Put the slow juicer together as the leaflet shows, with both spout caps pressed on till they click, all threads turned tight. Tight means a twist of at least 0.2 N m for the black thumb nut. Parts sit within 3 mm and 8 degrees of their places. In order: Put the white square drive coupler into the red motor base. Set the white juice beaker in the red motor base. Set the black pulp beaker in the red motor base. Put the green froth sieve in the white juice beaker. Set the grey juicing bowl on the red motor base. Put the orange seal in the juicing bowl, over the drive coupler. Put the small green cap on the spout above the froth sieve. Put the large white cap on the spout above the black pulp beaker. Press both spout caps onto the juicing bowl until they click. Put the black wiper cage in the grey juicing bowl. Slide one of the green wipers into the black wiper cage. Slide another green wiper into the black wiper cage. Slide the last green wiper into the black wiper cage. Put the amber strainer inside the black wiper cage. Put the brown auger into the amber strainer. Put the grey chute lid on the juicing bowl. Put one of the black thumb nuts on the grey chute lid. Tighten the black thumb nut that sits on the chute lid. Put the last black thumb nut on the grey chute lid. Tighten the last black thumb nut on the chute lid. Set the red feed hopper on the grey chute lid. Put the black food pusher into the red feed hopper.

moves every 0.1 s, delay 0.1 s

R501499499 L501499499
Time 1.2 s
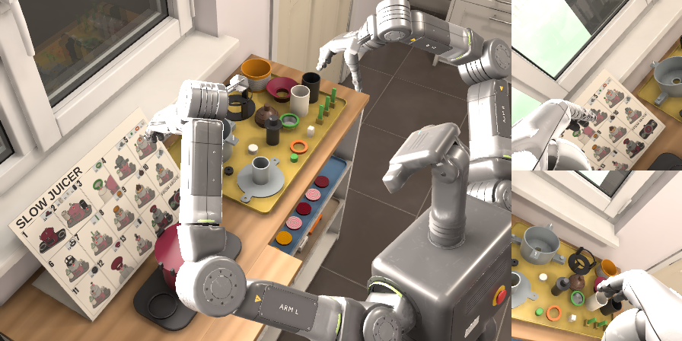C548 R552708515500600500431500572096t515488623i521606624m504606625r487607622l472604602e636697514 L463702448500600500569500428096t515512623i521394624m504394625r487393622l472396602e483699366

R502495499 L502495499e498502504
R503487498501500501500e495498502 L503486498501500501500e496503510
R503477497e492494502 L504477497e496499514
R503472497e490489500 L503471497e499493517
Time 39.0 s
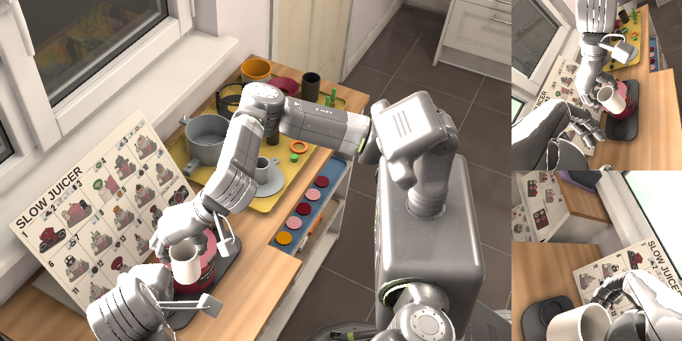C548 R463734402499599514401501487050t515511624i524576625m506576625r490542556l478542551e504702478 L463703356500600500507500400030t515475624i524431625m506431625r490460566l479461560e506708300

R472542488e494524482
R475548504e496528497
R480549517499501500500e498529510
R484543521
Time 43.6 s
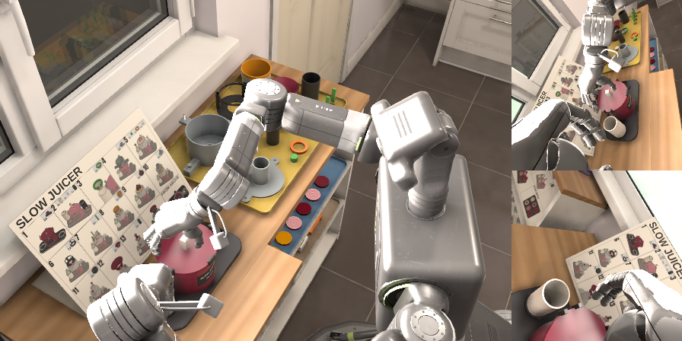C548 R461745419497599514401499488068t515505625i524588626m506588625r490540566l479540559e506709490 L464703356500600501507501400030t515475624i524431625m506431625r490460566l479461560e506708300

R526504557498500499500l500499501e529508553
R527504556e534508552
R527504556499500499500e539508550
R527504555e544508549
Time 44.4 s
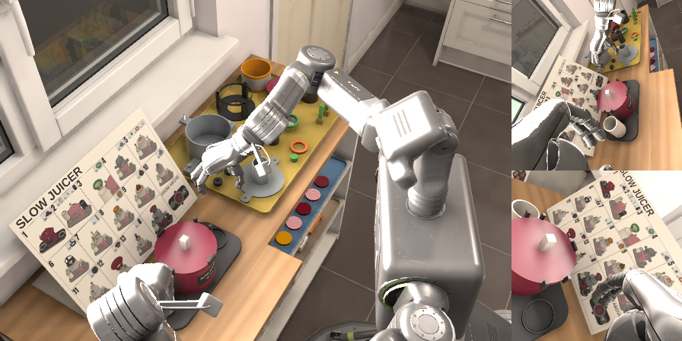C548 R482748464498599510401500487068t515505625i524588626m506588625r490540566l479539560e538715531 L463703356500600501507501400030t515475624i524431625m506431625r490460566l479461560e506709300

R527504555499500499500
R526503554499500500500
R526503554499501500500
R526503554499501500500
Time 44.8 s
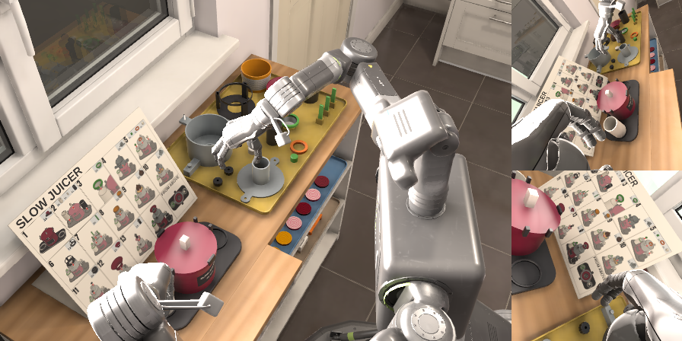C548 R493750486499600509401500487068t515505625i524588626m506588625r490540566l479539560e565717543 L464703357500600500507500400030t515475624i524431625m506431625r490460566l479461560e506709300

R526504554499500499500
R526504554499500499500
R526503554499500500500e558496492
R526503554499500500500e551498489
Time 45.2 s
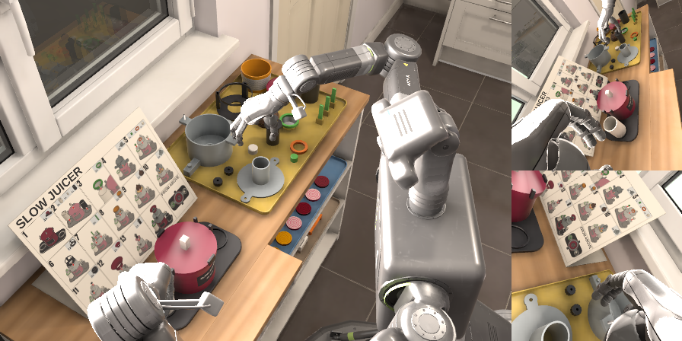C548 R503752508499600507401500488068t515505625i524588626m506588625r490540566l479539560e594716544 L464703357500600500507500400030t515475624i524431625m506431625r490460566l479461560e505709300

R525503554499500500500e544500488
R525504554499500499500
R526503555499500499500
R526503554499500500500
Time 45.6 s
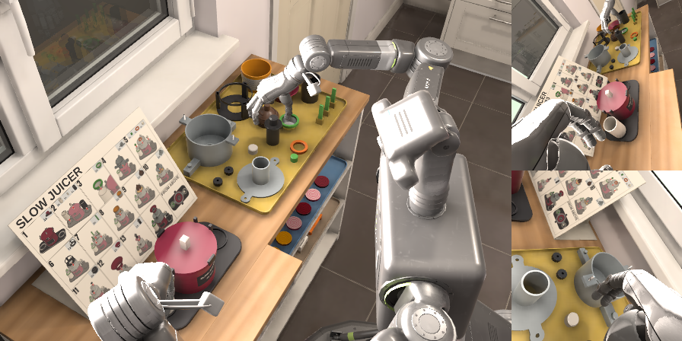C548 R513753530500600505401500488068t515505625i524588626m506588625r490540566l479539560e612715539 L464703357500600500507500400030t515475624i524431625m506431625r490460566l479461560e505709300

R526503554499500500500e520502491
R526504554e512504494
R525504553499500499500e506505497
R525504554
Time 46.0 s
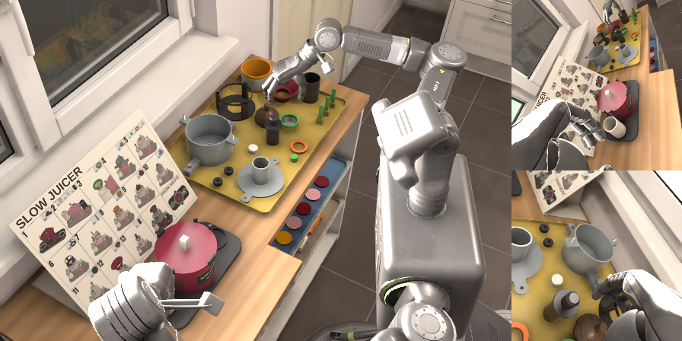C548 R524755553499600503401500488068t515505625i524588626m506588625r490540566l479539560e621716535 L464703357500600500507500400030t515475624i524431625m506431625r490460566l479461560e505709300

R525503554499500500500
R525503553
R525503553
R524504550500500499500
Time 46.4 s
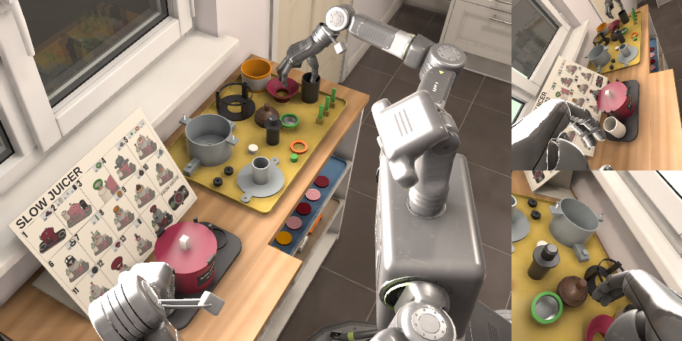C548 R534757575499600501401499488068t515505625i524588626m506588625r490540566l479539560e621717535 L464703357500600500507500400030t515475624i524431625m506431625r490460566l479461560e505709300

R523506544499500499500
R520508532
R516509519
R509506508
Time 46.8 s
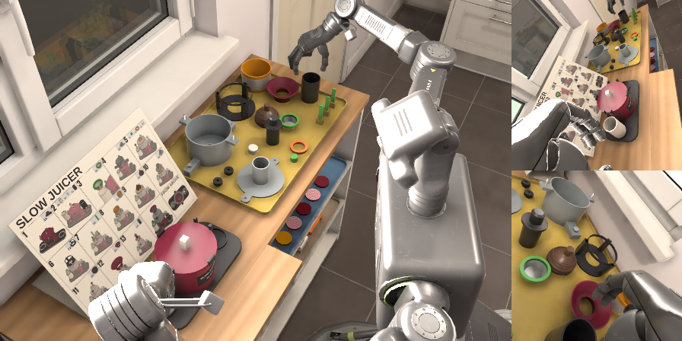C548 R543760591500600500401500488068t515505625i524588626m506588625r490540566l479539560e615717538 L464703357500600500507500400030t515475624i524431625m506431625r490460566l479461560e505709300

hold
hold
hold
hold
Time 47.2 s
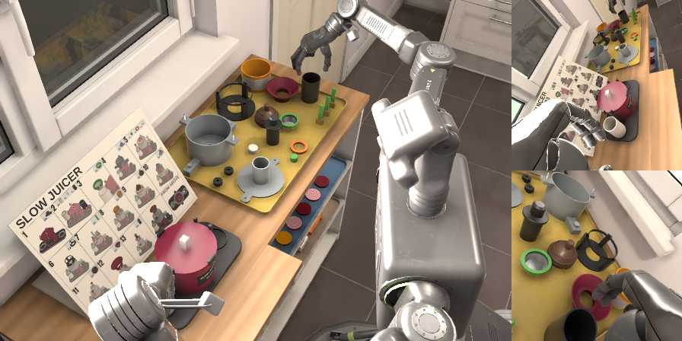C548 R545761592500600500401500488068t515505625i524588626m506588625r490540566l479539560e615717538 L464703357500600500507500400030t515475624i524431625m506431625r490460566l479461560e505709300

hold
R499498498
R499498497
hold
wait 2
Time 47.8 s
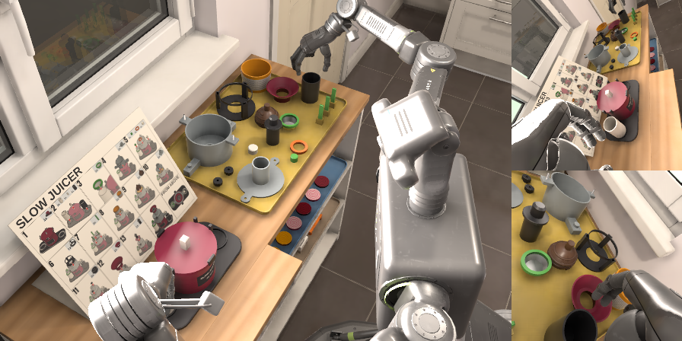C548 R544761592500600500401500488068t515505625i524588626m506588625r490540566l479539560e615717538 L464703357500600500507500400030t515475624i524431625m506431625r490460566l479461560e505709300

R501510500t500498500i500503500m500503500
R501520500
R501523499t500498500
R500519499
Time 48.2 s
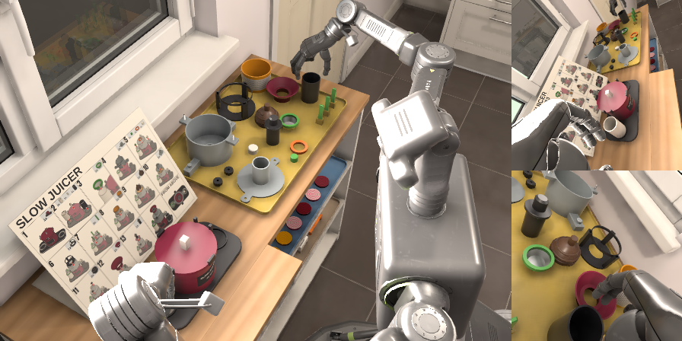C548 R545767592500600500401500488072t515503625i524591626m506591625r490540566l479539560e615718538 L464703357500600500507500400030t515475624i524431625m506431625r490460566l479461560e505709300

R500511499
R500504499
hold
hold
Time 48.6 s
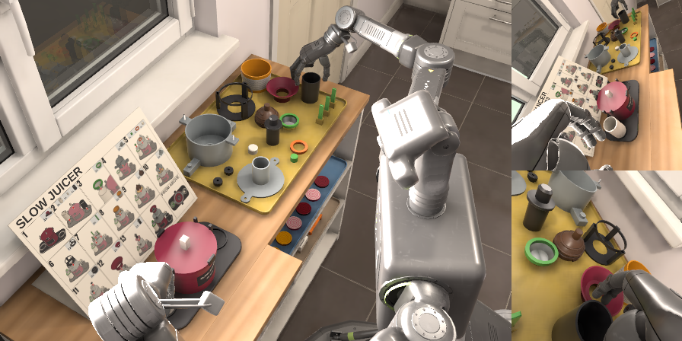C548 R545771592500600500401500488073t515503625i524591626m506591625r490540566l479539560e615718538 L464703357500600500507500400030t515475624i524431625m506431625r490460566l479461560e505709300

hold
Rt500504500i500496500m500495500
hold
Rt500504500i500496500m500495500
Rt500504500i500496500m500495500
Rt500504500i500496500m500495500
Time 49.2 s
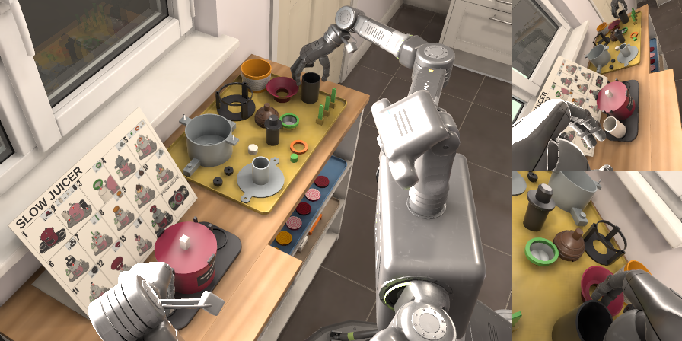C548 R545771592500600500401500488065t515506625i524587626m506586625r490540566l479539560e615718538 L464703357500600500507500400030t515475624i524431625m506431625r490460566l479461560e505709300

Rt500504500i500496500m500495500
Rt500504500i500495500m500495500
Rt500504500i500495500m500495500
Rt500499500i500495500m500499500
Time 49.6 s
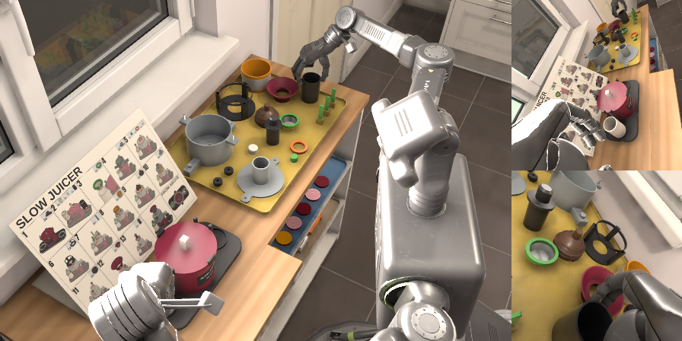C548 R545771592500600500401500488055t515511625i524582626m506580625r490540566l479539560e615718538 L464703357500600500507500400030t515475624i524431625m506431625r490460566l479461560e505709300

Ri500495500m500501500
Rt500506499i499498499m500497499
R500497498t501519498i499494499m500491498r500501498l500501498
R500488494t502530495i499488498m500486497r500500497l501500497
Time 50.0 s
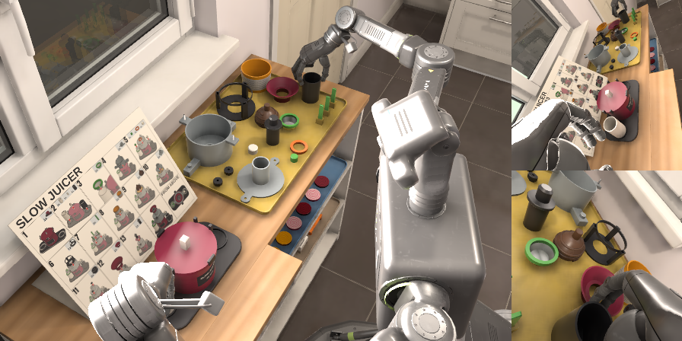C548 R545771592500600500401500488053t515511624i524579625m506579625r490540566l479539560e615718538 L464703357500600500507500400030t515475624i524431625m506431625r490460566l479461560e505709300

R501476488500501500500t502531494i499485498m500485496r500500497l501501497e510500496
R502464478500502500500t502531493i498483497m499483495r500500497l501501497e518499491
R502457468500503501500r500500497
R502454462500503500500m500483496r500500497l500500498
